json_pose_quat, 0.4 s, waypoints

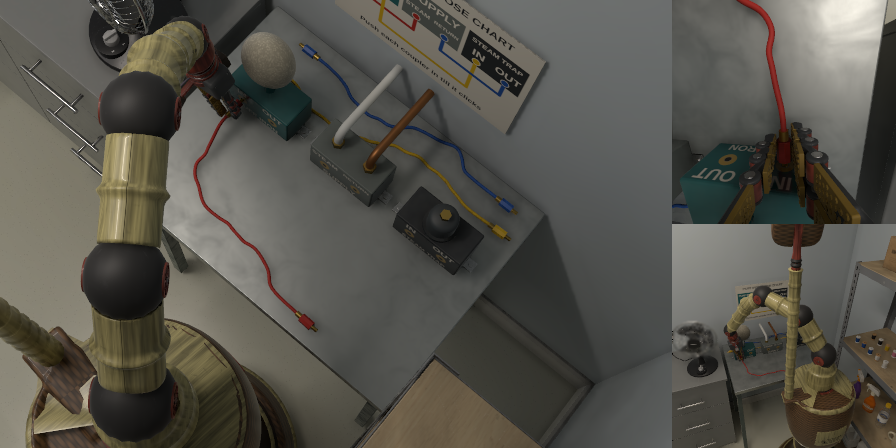R 536 393 878, 14 -18 -97, -13 97 -20, 17. Camera 88 -275 2681, 23 18 -96, 73 -69 5
{"arm": {"position": [0.536, 0.393, 0.878], "rotation": [0.063, -0.069, 0.991, -0.095], "gripper": 0.017}}

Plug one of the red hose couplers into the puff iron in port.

{"arm": {"position": [0.549, 0.395, 0.880], "rotation": [0.065, -0.069, 0.991, -0.095], "gripper": 0.000}}
